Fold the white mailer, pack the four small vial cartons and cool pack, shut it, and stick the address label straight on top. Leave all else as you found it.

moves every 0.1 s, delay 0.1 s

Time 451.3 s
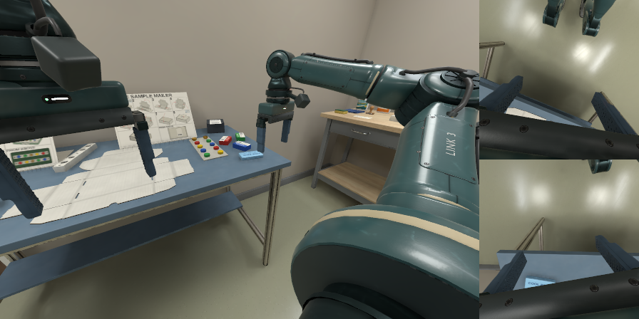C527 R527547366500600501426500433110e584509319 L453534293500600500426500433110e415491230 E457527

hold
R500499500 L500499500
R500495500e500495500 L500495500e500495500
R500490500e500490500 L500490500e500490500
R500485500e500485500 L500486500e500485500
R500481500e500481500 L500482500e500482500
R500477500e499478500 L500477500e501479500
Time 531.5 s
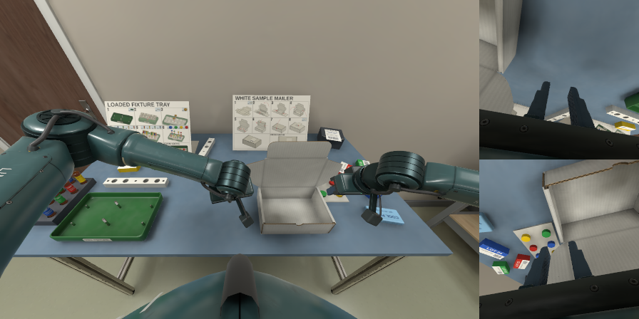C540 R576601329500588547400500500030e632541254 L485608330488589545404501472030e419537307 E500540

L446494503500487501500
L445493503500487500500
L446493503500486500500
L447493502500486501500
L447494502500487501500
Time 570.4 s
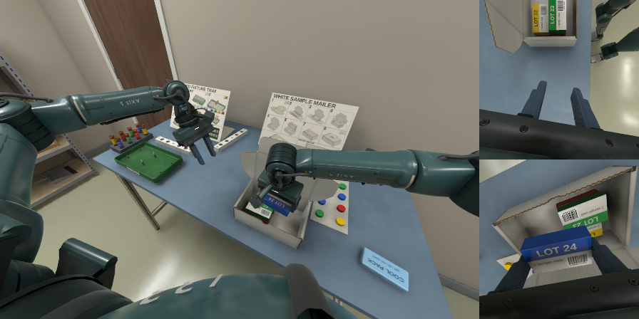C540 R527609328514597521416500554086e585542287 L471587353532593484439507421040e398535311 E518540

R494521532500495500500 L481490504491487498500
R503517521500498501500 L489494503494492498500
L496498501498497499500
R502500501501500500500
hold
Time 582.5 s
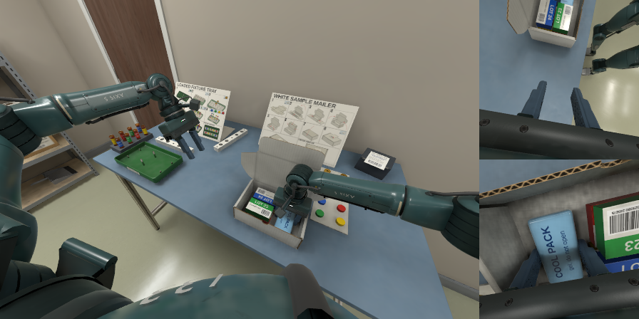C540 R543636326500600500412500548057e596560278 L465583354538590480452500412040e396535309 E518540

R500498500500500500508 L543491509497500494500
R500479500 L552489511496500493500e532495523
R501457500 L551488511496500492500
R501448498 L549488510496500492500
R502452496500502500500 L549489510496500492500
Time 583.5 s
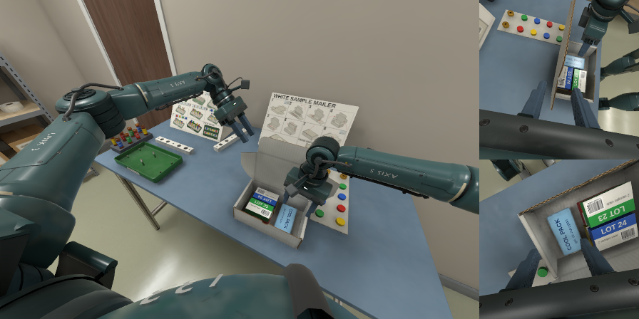C540 R546610320492600499427495568065e607547272 L508573364556577469452500412040e427535326 E518540

R508490485498518505500e518499483
R509491486498517505500
R508491486498517505500
R507491485498517505500 L500500500
R508490486498517505500
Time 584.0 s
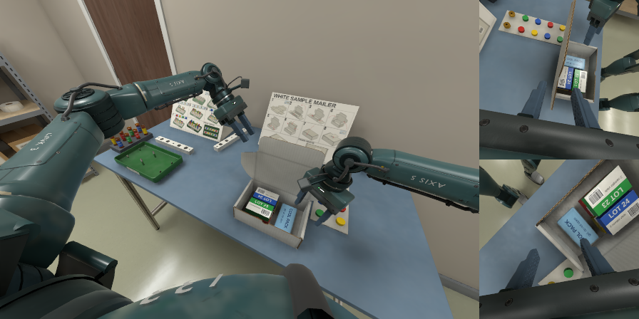C540 R551604312482598500454491588065e617546262 L508573364556577469452500412040e427535326 E518540

R509490486498518506500
R509490486498518506500
R508491486498517505500
R508491486498517505500
R509490487498518505500
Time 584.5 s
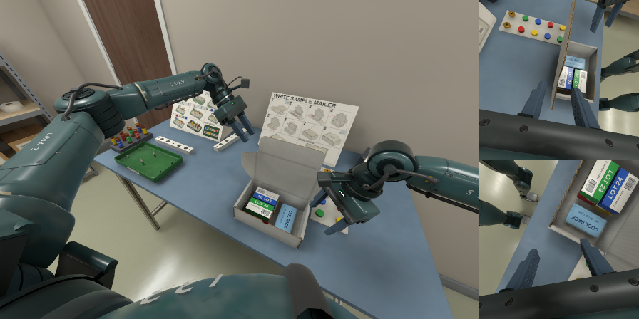C540 R555599304473596505486491599065e625545250 L508573364556577469452500412040e427535326 E518540

R509490488498517505500
R508491489498517505500
R507491491499517505500
R507491493499517505500
R507491495498517505500
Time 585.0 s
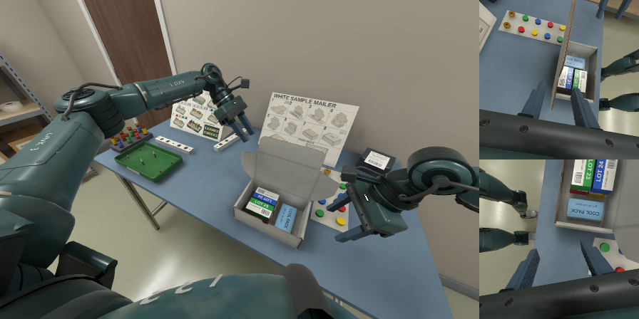C540 R560593298467593513520494598065e630544237 L508573364556577469452500412040e427535326 E518540

R507492497498518506500
R508491498498517505460
R511486503498514503460
R515481511499510502460e500491497
R516479527499505500460e497490513
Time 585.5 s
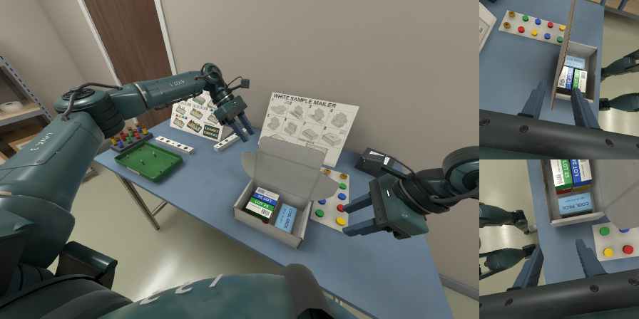C540 R565587300464591520547499588043e632542230 L508573364556577469452500412040e427535326 E518540

R514480541498502498460e493491530
R511482547498500497466e488492538
R510483546e486491536
R506489528e492495520
R502496509
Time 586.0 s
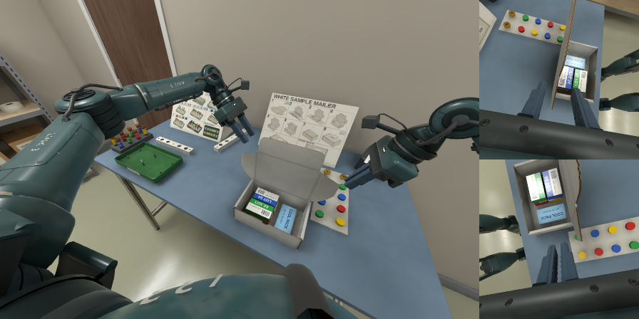C540 R571578320466593517548501588000e627538246 L508574364556577469452500412040e427535325 E518540

hold
hold
hold
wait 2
L499500501
hold
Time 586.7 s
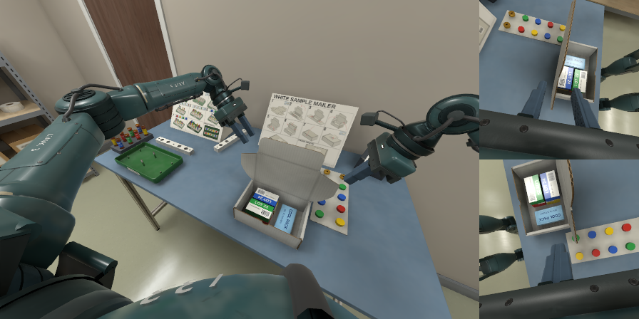C540 R571578320467593518548500588000e627539246 L508574364556577469452500412040e427535326 E518540

L500500500
hold
hold
R508506517499500497500 L509504495500500500490
R516513533498500495500 L517508490
R515523534497500495500 L520510489
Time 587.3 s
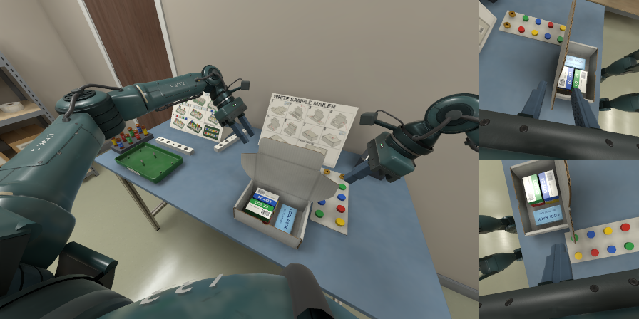C540 R574580325469594517548500588000e624539252 L511575363556577470452500412031e428536326 E518540

R511531526497500495500 L520510488
R503538513498500495500 L520509486
R496540502499500496500 L519508488500500499470
R491531493500500500500 L512505493
R488517487502500504528 L504502498
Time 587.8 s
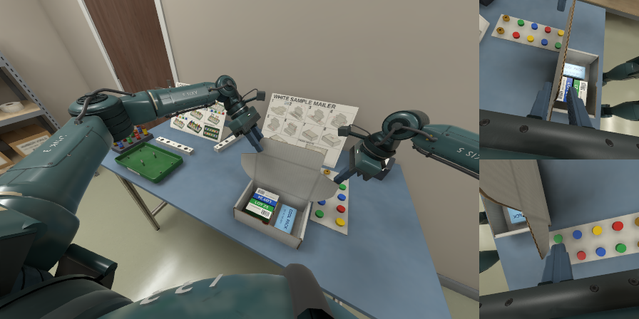C540 R576598333476596513548500588000e620546258 L521580356557576469452500412017e431538327 E518540

R485507489505500508500
R480502495507500512540
R475500501507500514540
R473500505506500513536
R480500505504500508500
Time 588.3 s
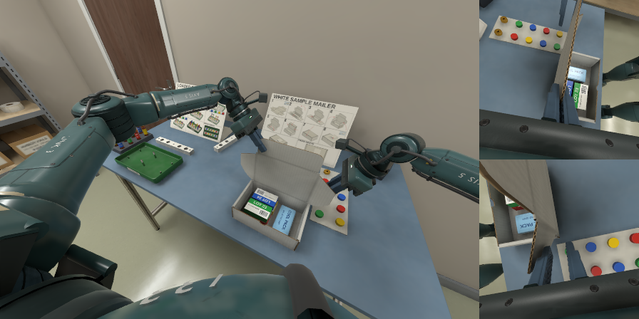C540 R567601331459589522548500588032e623552252 L521580356556576469452500413003e431538327 E518540

hold
hold
R498499502501500501500
R491500507503500506500
R483500512505500510460
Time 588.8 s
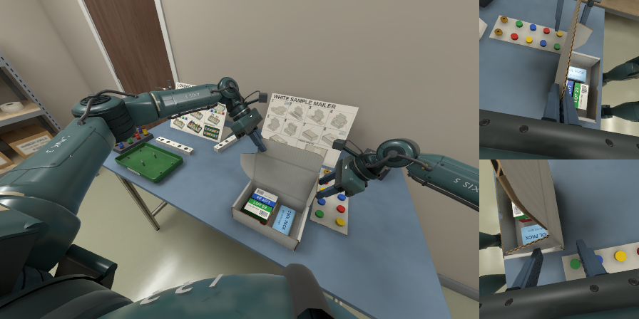C540 R563601332454585525548500588054e623553252 L521580356556576469451500413003e432538327 E518540

R481500514505500510460e496508505
R483499515505500508460
R489499510503501504460
hold
hold
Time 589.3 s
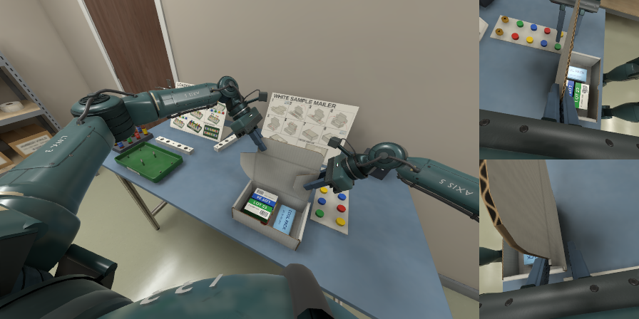C540 R555600337444577530548500588018e621555254 L521580356557576470453500412003e431538327 E518540

hold
hold
hold
L500500499500500500523
hold
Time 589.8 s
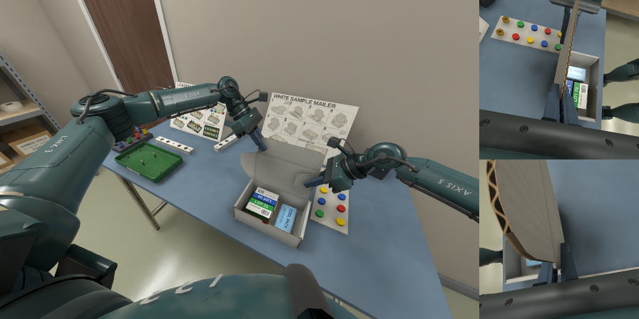C540 R555600337444577530547500588007e621555254 L521580356557576470453501412004e431538327 E518540

hold
hold
hold
hold
L490496506
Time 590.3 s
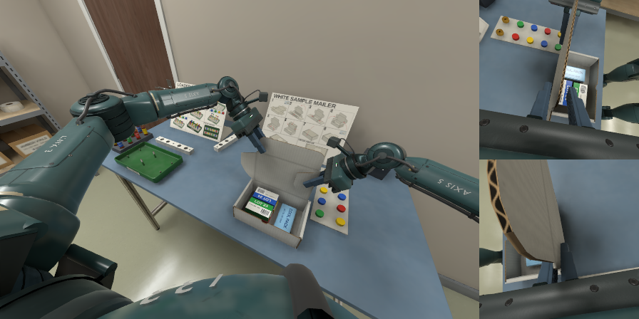C540 R555600338444577530547500588007e621555254 L521580356557576470453501412026e431538327 E518540

L472490516
L465490522501500503475
L471497521503500507500
L482505519506500512500
L491511517508500515500
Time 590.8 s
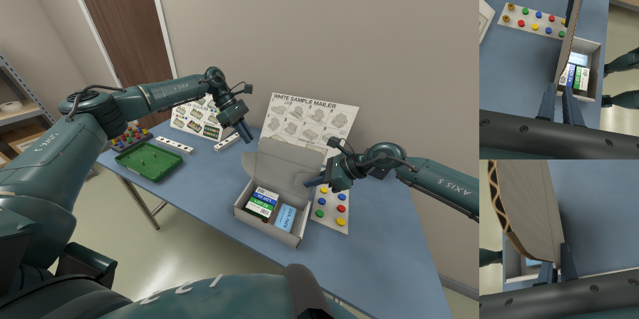C540 R555600338444577530548500588007e621555254 L507578366549583473453500412003e429535326 E518540

L494514516509500516500e520487504
L495515514509500516500
L496523510508500514500
L500537504505500509500
L500543497503500505500
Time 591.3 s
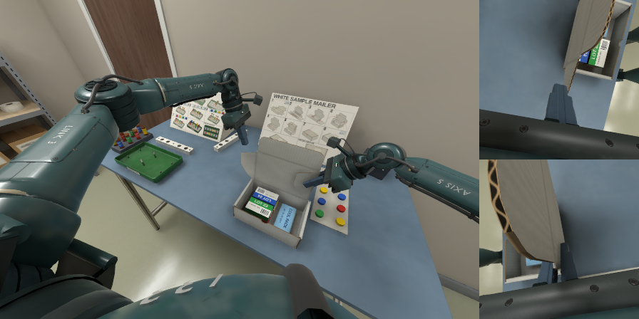C540 R555600338444577530548500588007e621556254 L505590372526595486452500412000e438533328 E518540

L497538489502500503500
L497525483499499498521
L502510480495499490500
L510509476492501486540
L521509474490502485540
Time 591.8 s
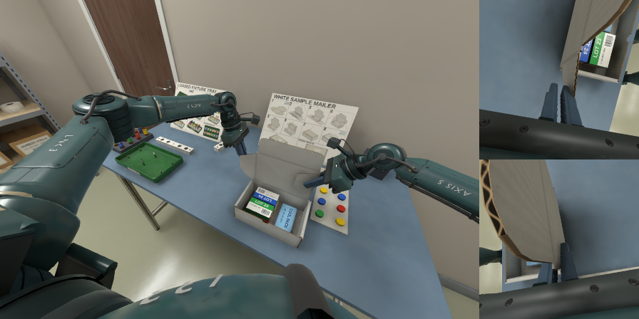C540 R556600337444577530547499588007e621556254 L505599365535592483454501411016e430539327 E518540

R498499503 L525508477492501487538
hold
hold
L501499499
hold
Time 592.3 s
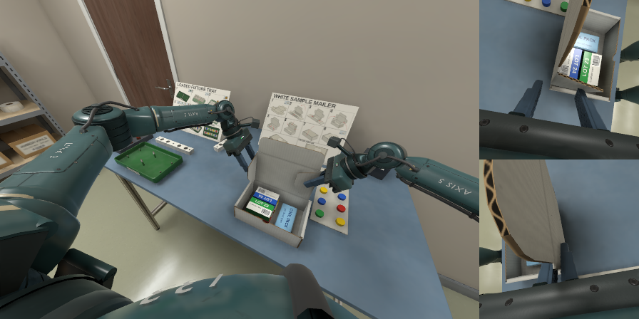C540 R556600338444577530548500588007e621555254 L511601359545586476453500412054e428543326 E518540

hold
L506500498498500497500
L515500494495500492500
L521500492494500490460e505510500
L521500493496500491460e508507502
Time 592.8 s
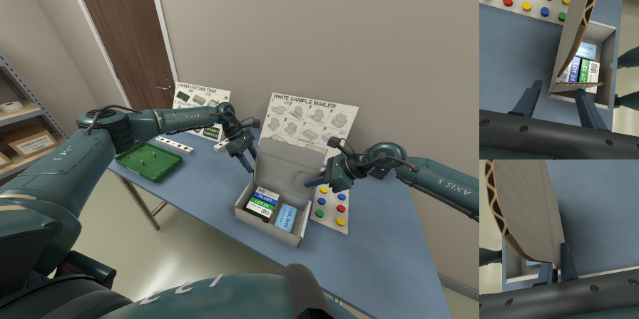C540 R556600338444577530548500588007e621555254 L516601357552580471453499412051e430546326 E518540

L516499496497500494460
L508500498498500497460
L502499500500499499467
L500500500
R500500500500500501500 L500500499
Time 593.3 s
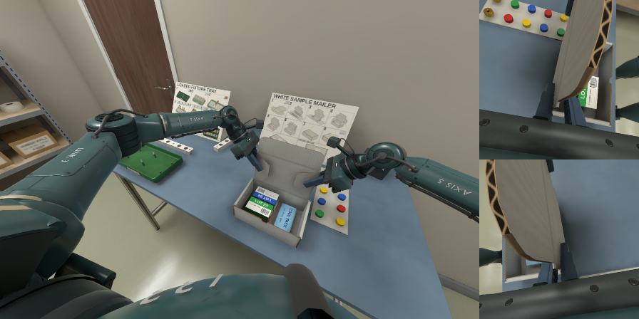C540 R555600337444577530547500588007e621555254 L520601356557577470453500412008e432547326 E518540

hold
L500500500500500500500
R500499501 L500500500
hold
hold
R502497497501501501529
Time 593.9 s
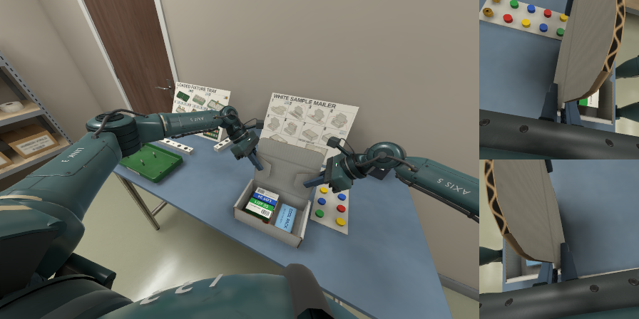C540 R555600337443577529546500589007e621556254 L520601356556577469452500412007e432548326 E518540

R506493492
R518482486
R530471483499500500482
R532464488498500498500
R527462497497500495500
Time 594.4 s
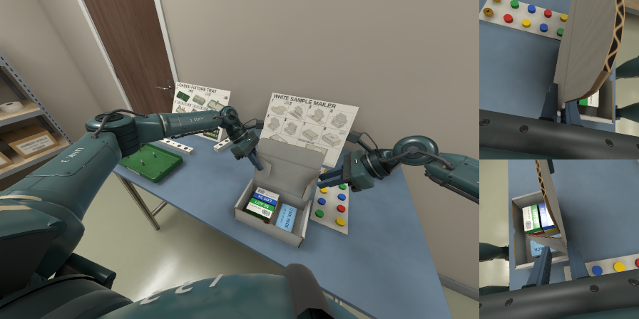C540 R566589331444577530547500588016e626550246 L520601356557577470453500412007e431548327 E518540

R517461511495500491500
R506463523494500489500
R485473528496499491500
R467485527498500495500
R457492525e473489534
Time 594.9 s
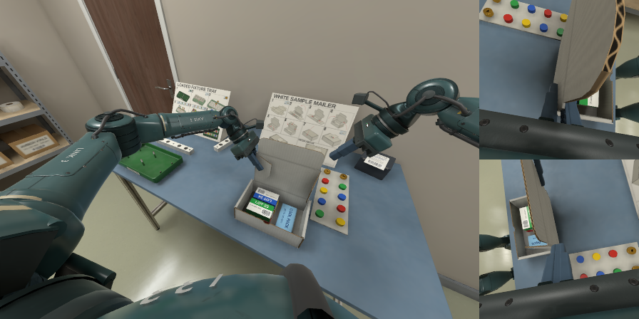C540 R564572342456586524547500588000e618540262 L520601356557577470453500412007e432548326 E518540

R455495521e473491531
R460497511e480495521
R468499500500500500522e489496510
R478507490e498502502
R487515485500500501540
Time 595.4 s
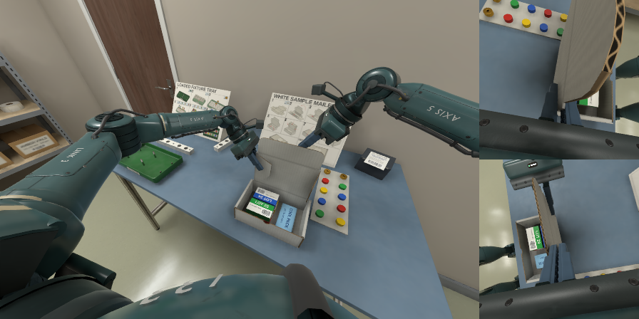C540 R545572346456587523547500588011e609537271 L520601356556577469452500412007e432547327 E518540

R492523486500500501535
R495531489499499500525
R497535492499499499500
R499534495
R500523497
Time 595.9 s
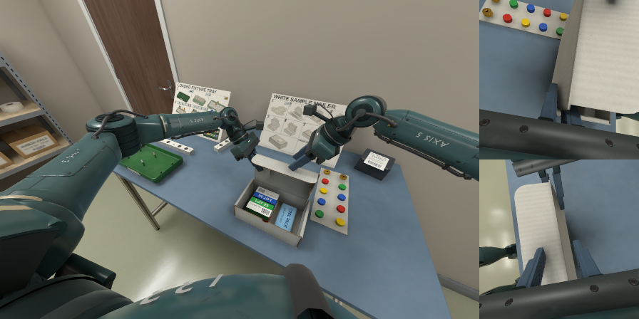C540 R542584342455586524547500588044e612544269 L520602356556577470452501412008e432548327 E518540

hold
hold
hold
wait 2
L495496500499499500528
L488492500
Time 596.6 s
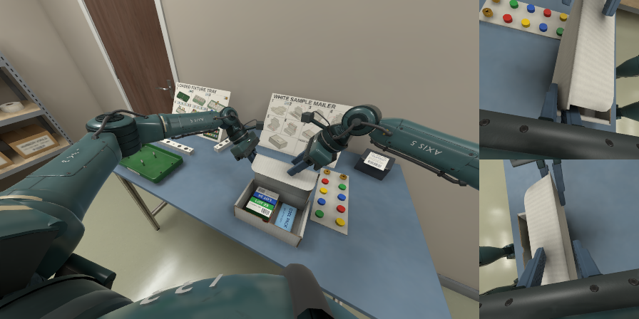C540 R542586341455586524547500588044e612545269 L520602356556577470452501412008e431548326 E518540

L478482507
L471477512500499500532
L467476510500499501500
L466481503501500503500
L469498489503500507500
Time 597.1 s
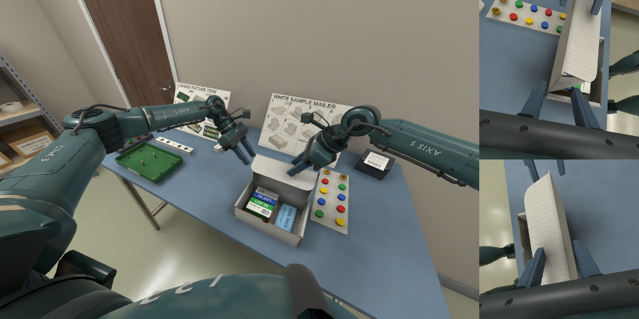C540 R542586341455586523547500588045e612545269 L506591359556577471453500411049e420542324 E518540

L473514475505500511500
L475522468506500512500
L478524467506500511500
L489530471504500509500
L501536477502501506500e499503500
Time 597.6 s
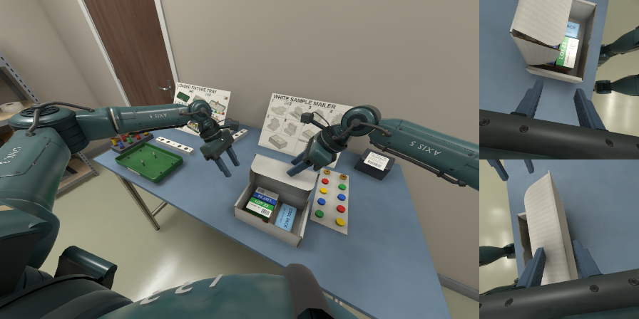C540 R542586341455586523547500588045e612545269 L493600345541589479454501411050e408541318 E518540

L512540483501501503500e509509505
L517536488e513513507
L512523493
hold
hold
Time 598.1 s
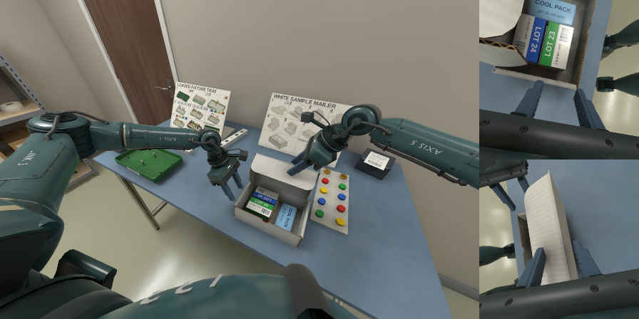C540 R542586341455586523547500588045e612545269 L498616338537591480453500412050e412545320 E518540

hold
L502511504
L503521506
L502523504
R501504499500500500500 L501517502
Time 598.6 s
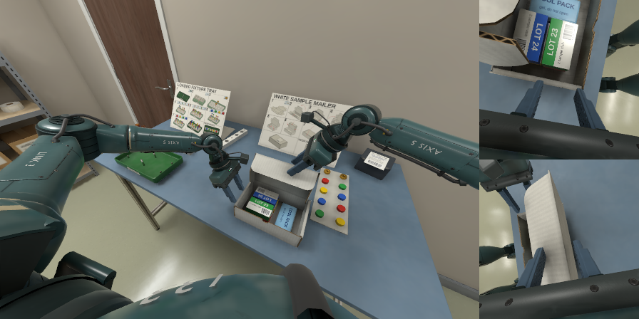C540 R542586341455586523547500588045e612545269 L499621339537591480453500412050e414548321 E518540

R497510491497500501500 L500513501
R492517484495501502500
R490522480499501500500
R490523479505500496503
R491525480509499494500
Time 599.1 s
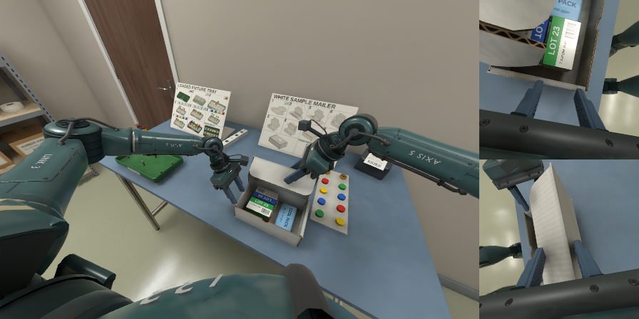C540 R538592334455586523548501588046e614548266 L499622340538590479453500412050e414548321 E518540

R492527483510500494500e507502492
R493530485511500494500e504506494
R495532488511500493504
R497533491512500492500
R498530493514500492500
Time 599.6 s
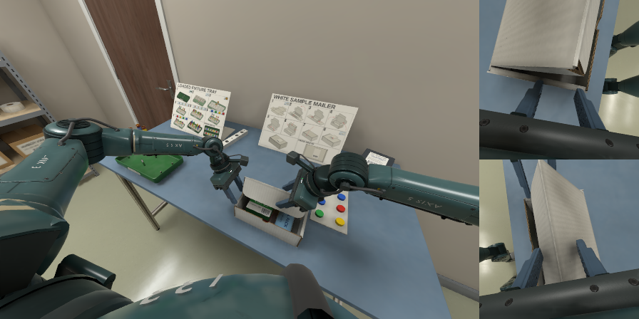C540 R533605325465584541546477586055e616552264 L499622340539590479453500412050e414549321 E518540

R499528495514500492500
R500524497514500492500
R501514500508501495500
R502506502502501498500
hold
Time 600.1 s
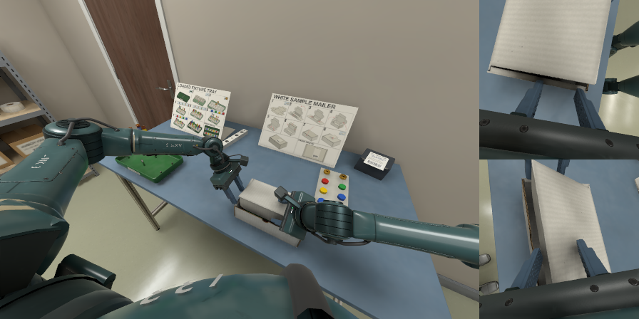C540 R531614322474577559542454578055e614561262 L499622340539590479453500412050e414548321 E518540

hold
R502503501493500503515
R501503499487500506500
R501501499485501507500
R500500498485501508500
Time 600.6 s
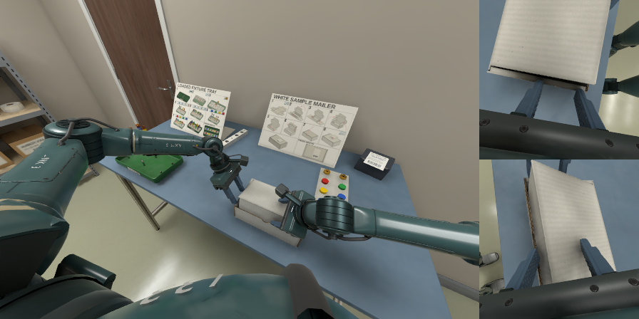C540 R531615321470581550544466583070e615558263 L499622340539590479453500412050e414548321 E518540

R500501497484500508500e501490502
R500501497484500508500
R499501497485500508500
R499502497485500508500
R498505497485501507500
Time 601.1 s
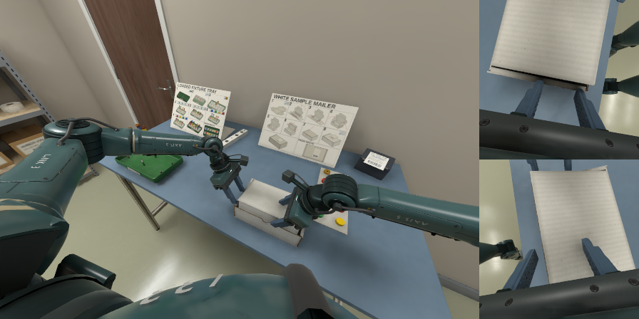C540 R530614319457586527547497588070e616555263 L499622340539590479453500412050e414548321 E518540

R498509497487501506500
R499513499492500504500
R500513500
R500509501
hold
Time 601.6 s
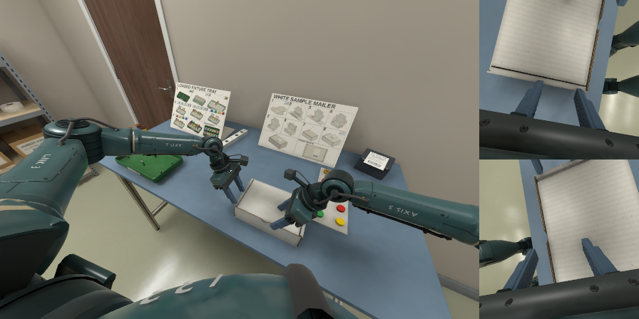C540 R530618318450585515547513587070e614558263 L499622340538590479453500412050e414548321 E518540

hold
R503484499498500500500 L499494500
R508464496498501500500e509480495 L498477497
R520461488500506501500e520476480 L496465486
R533471478500512500500 L492466473
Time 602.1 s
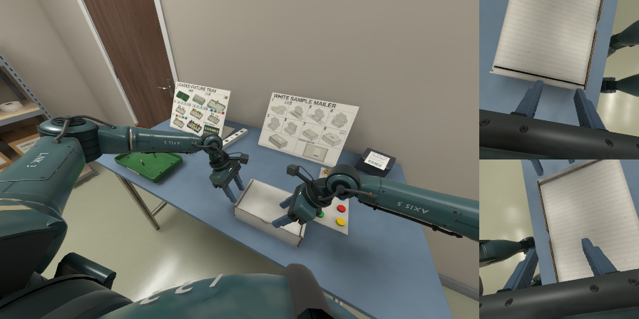C541 R532608315451586514549513586070e619551258 L498615338537590480453500412050e411544319 E518540

R542480473499514500500 L489474465
R540486476500513500500 L489480463
R525492485500508500500 L488482462e479489485
R508498495 L488483465e481490486
R501501500 L493490479e490494492
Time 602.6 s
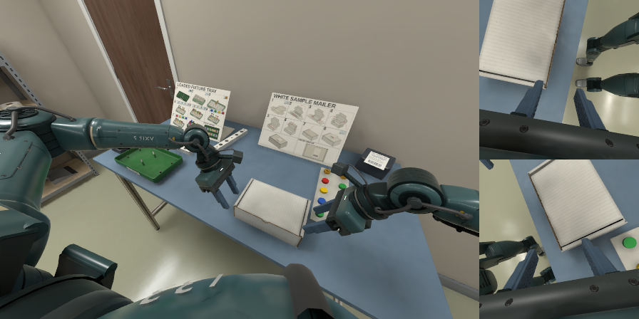C540 R549600305454586524565514575070e629547241 L492602319538591481453501412050e399538312 E518540

Le497498498
R500501500 L500501499
hold
B499499501
B491495509
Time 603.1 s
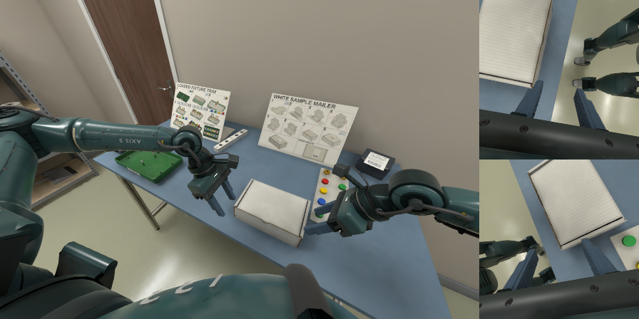C540 R549601305454586524565514575070e629547240 L491601316537591480453500412050e399538311 E518540

B478488523
B466480536
B462477540
B465479537
B475486526
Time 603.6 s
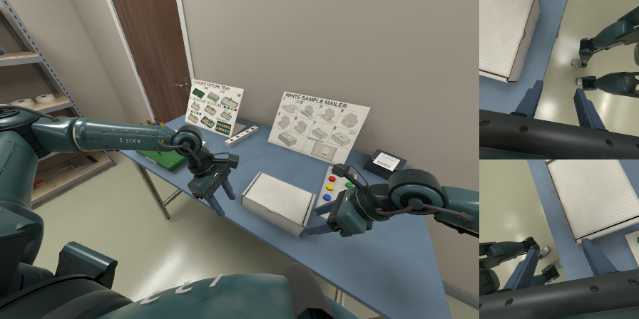C540 R549601305454586524565514575070e629547241 L491601316537591480453500412050e398539309 E518540

B490493512
B502494507
B507488512
B509480521
B510474527
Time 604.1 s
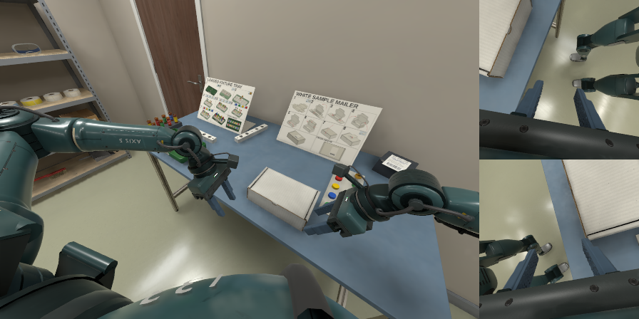C541 R549601304455586524565514575070e630547241 L491601315538591480453500412050e400538310 E518540

B511471529
B511473528
B509476525
B506483518
B503492509
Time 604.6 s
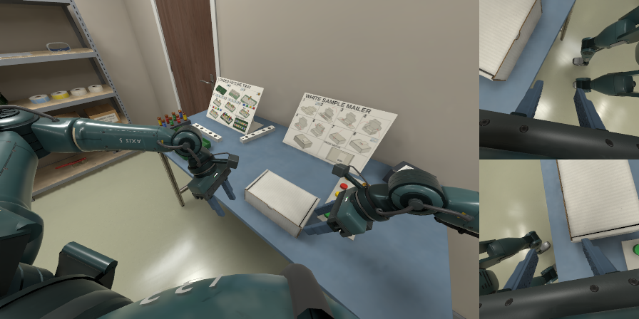C540 R549601305454586524565514575070e629547241 L491601316537591480453500412050e399538311 E518540

R499500500500501500500
hold
hold
hold
hold
